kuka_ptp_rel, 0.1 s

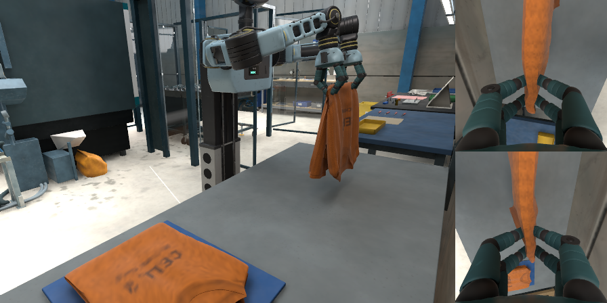R joints 87 34 -71 104 82 -103 67, 481 -105 396, 17 0 -99, 99 0 17, 2, tips 17 -11 129, 19 7 128, -19 9 129, -19 -8 129. L joints 93 36 -78 104 -94 99 -113, 481 110 395, 17 0 -99, -99 0 -17, 2, tips 19 10 128, 19 -8 127, -19 -10 128, -19 9 128. Torso joints 839. Base. Camera 794 -1020 486, -61 73 -31, 77 64 -2

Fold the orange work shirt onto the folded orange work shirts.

R: PTP_REL {A1 0.02, A2 -0.01, A3 0.01, A4 0.08, A5 0.02, A6 -0.03, A7 0.09}
R: GRIP(0.0)
L: PTP_REL {A1 0.00, A2 0.08, A3 0.03, A4 0.13, A5 0.02, A6 0.01, A7 0.05}
L: GRIP(0.0)
SET_base({forward -1.1, left -6.2, turn_left 0.00})
